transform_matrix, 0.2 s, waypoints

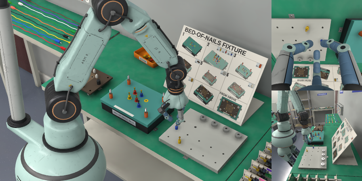R 316 -236 917, 3 1 -100, 50 87 2, 22, tips 0 -19 146, 17 10 146, -16 10 146. Base. Camera -673 -949 2081, 56 52 -64, 65 -76 -5
matrix: -0.867 0.497 0.031 0.316 0.497 0.867 0.006 -0.236 -0.024 0.020 -1.000 0.917; gripper: 0.022; thumb: 0.000 -0.019 0.146; index: 0.017 0.010 0.146; middle: -0.016 0.010 0.146
base: 0.000 0.000 0.000

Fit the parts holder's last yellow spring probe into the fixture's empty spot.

matrix: -0.868 0.496 0.020 0.295 0.497 0.868 -0.001 -0.270 -0.018 0.009 -1.000 0.846; index: 0.017 0.010 0.147; middle: -0.017 0.010 0.146
base: -0.001 0.000 0.000
